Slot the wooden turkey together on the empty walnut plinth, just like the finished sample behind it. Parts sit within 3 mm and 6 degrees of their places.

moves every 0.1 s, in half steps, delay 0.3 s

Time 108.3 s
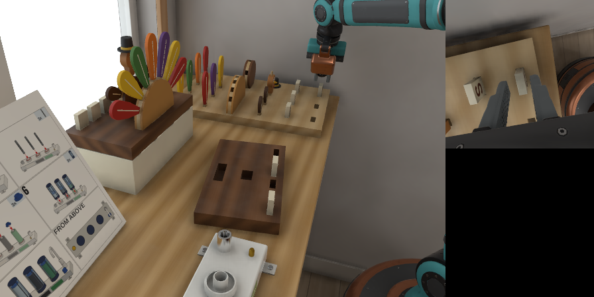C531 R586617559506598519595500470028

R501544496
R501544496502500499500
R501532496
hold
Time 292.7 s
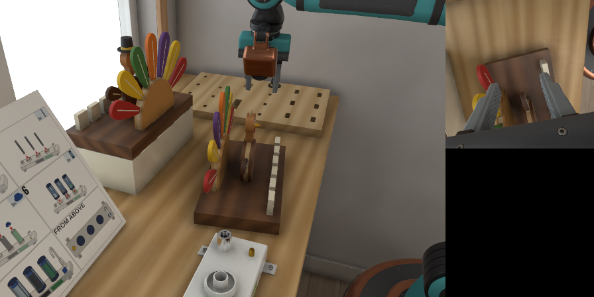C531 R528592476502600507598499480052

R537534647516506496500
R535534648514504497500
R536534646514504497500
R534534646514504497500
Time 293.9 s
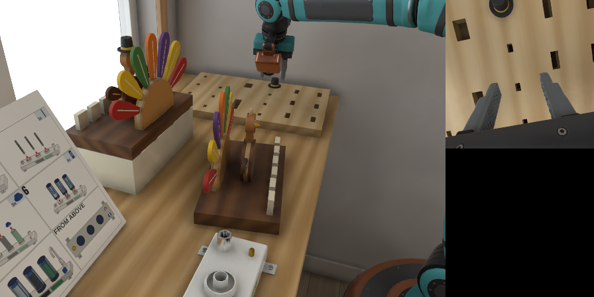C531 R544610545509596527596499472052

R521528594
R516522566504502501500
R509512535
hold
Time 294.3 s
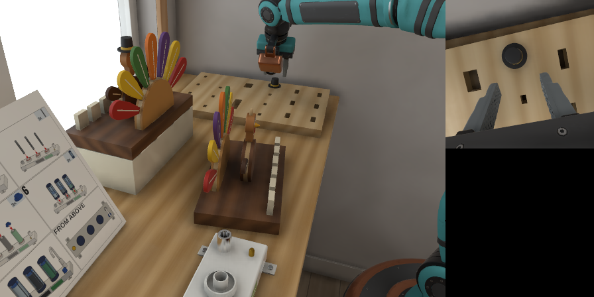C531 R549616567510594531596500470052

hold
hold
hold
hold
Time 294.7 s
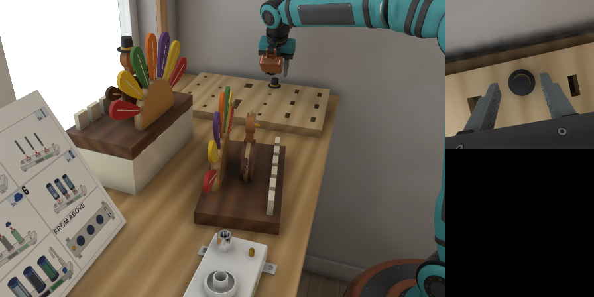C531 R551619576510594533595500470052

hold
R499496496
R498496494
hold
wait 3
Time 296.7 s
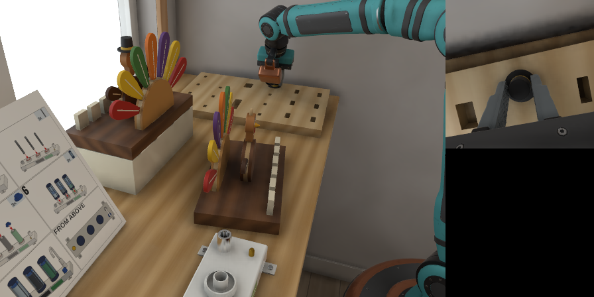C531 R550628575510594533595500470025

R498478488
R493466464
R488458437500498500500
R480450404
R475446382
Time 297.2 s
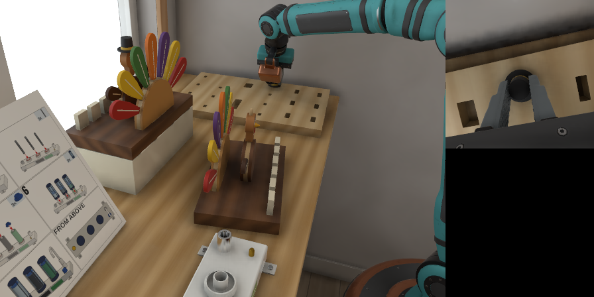C531 R550626575510594533595500470025

R471444367500496500500
R469446361
R471448358498496501500
R470448359498496501500
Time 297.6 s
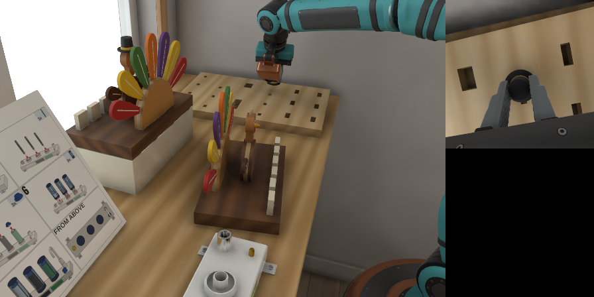C531 R547619560510594533596500470025

R468450357498496501500
R469450357498494501500
R468450357
R469450357498496501500
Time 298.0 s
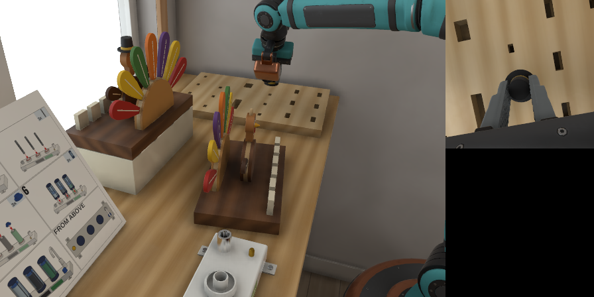C531 R542611539509594533596500473025

R468448357500496500500
R467450358500496500500
R468448358500494500500
R469450359
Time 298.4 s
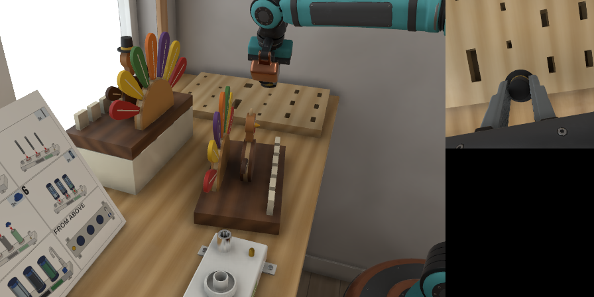C531 R537603516509594533597500475025

R470448359498496500500
R469448359498496500500
R468450358498496500500
R468452358498494500500
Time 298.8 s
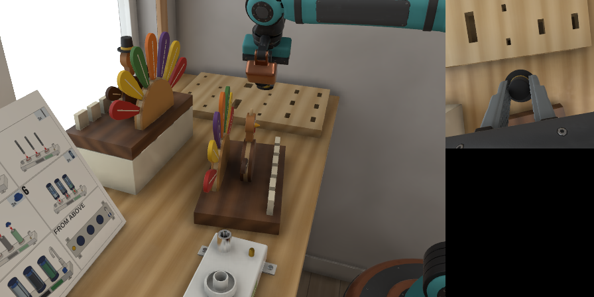C531 R532596494508594534597500478025

R467452358
R468452357498496500500
R467454358498496500500
R469458361
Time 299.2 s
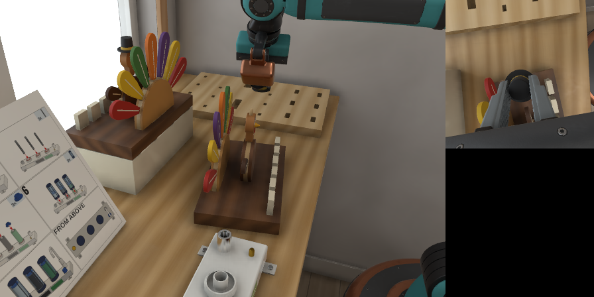C531 R526588472507594534598500480025

R473470377
R477484396
R485500430
R491510459
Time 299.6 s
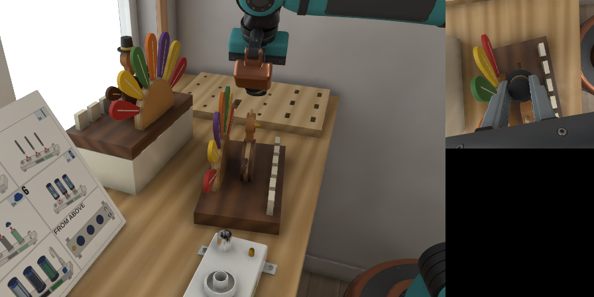C531 R521581450506594534598500482025

R497512482
hold
hold
hold
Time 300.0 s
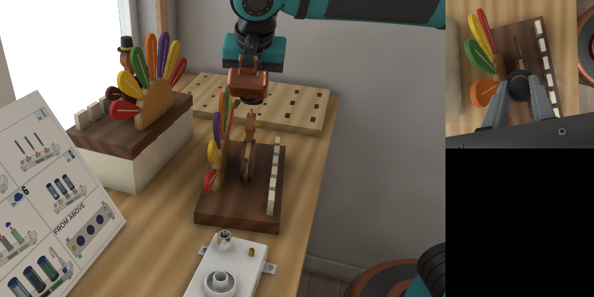C531 R519581438506594534598500482025

hold
hold
hold
R505498503
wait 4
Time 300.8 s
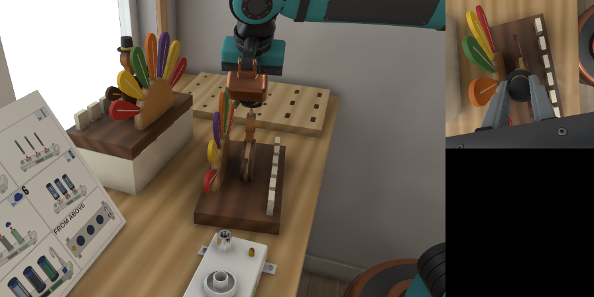C531 R518582438506594534598500482025

R502500502
R502504502502500498500
R502506502
R502510500
R502512500
R502512500
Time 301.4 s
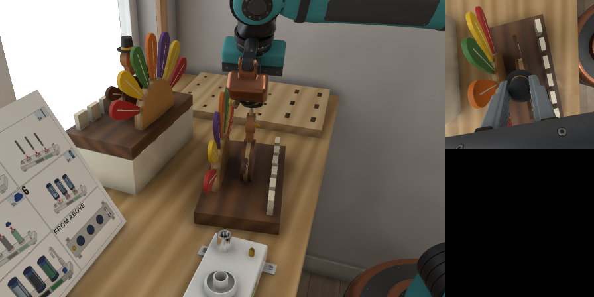C531 R519582439507594534598500482025

R502512500
R502512500
R502512500
R502512502
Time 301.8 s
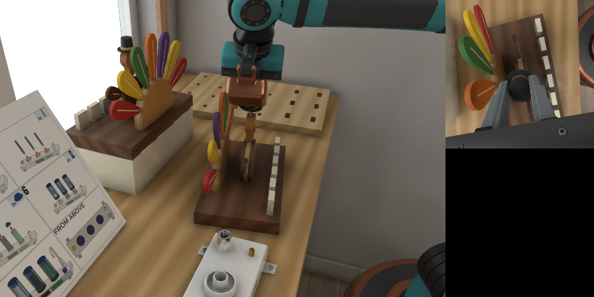C531 R519584438507594534598499482025

R502512502
R502512502
R502510500
hold
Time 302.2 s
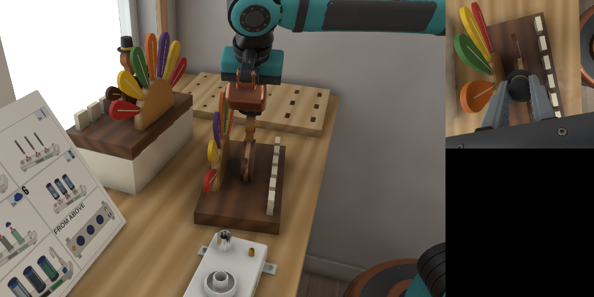C531 R518587438507594534598499482025

hold
hold
R504498501500500500521
hold
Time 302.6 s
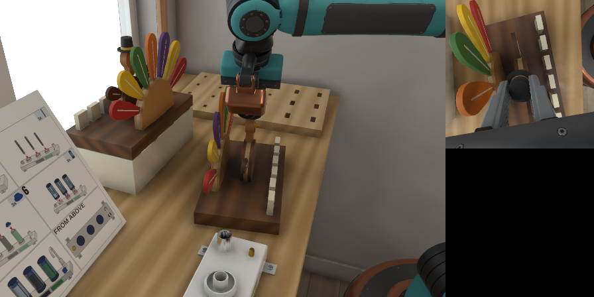C531 R518589438507594534598499482025

hold
R502498500
R502496500
R502486500
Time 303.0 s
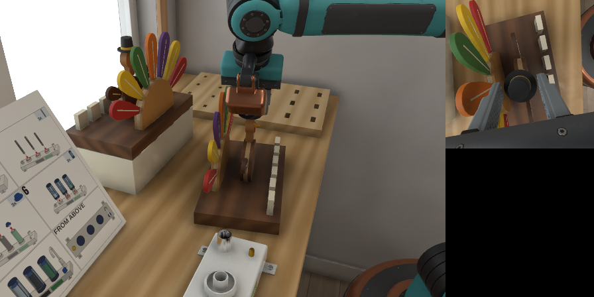C531 R519589439507594534598499482046

R502472500
R504452499
R508436499
R526426495494500503500
R549426491487500504500
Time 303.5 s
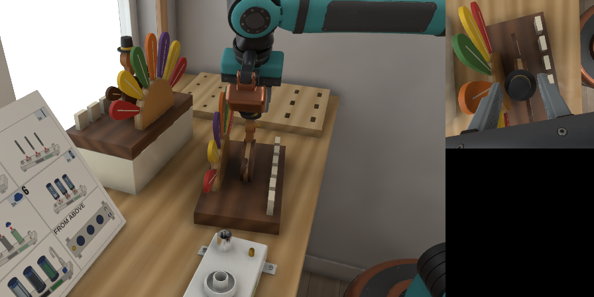C531 R519586438507594534598499482046

R583430485476500504500
R610438480469498506540
R628450477465498506540
R636458474463500507540
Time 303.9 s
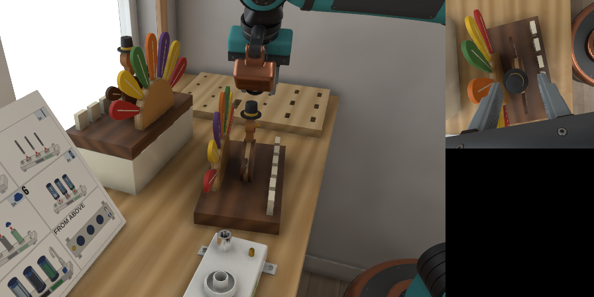C531 R523576437506595531598500482046

R632466475465500506529
R618470476470500505500
R590474482478500504500
R561476488
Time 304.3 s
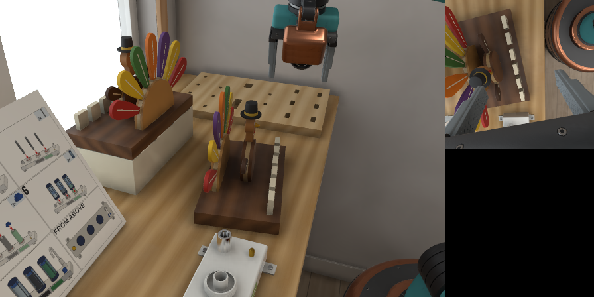C531 R542568434502599512599500483100

R533484492
hold
hold
hold
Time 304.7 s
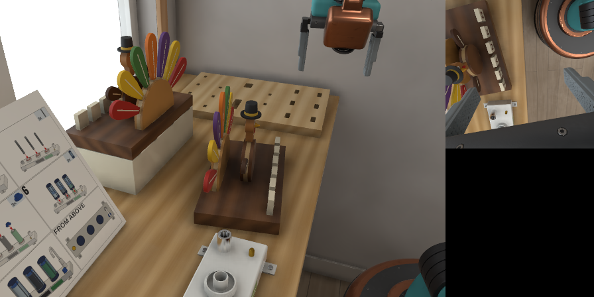C531 R556564431500600501599500483110

hold
hold
hold
hold
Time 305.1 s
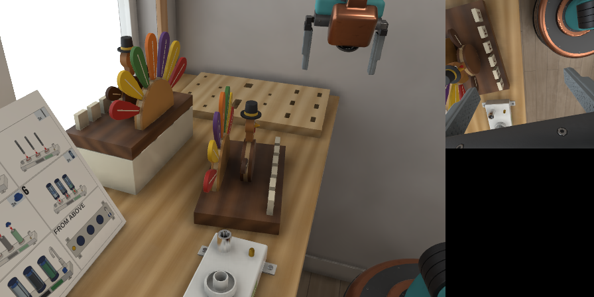C531 R557563431500600500599500483110

hold
hold
hold
hold
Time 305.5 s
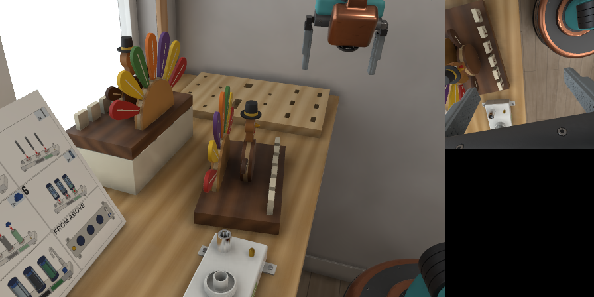C531 R557563431500600500599500483110

hold
hold
hold
hold
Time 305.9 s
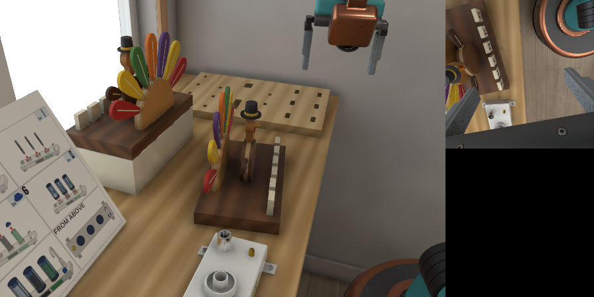C531 R557563431500600500599500483110

done
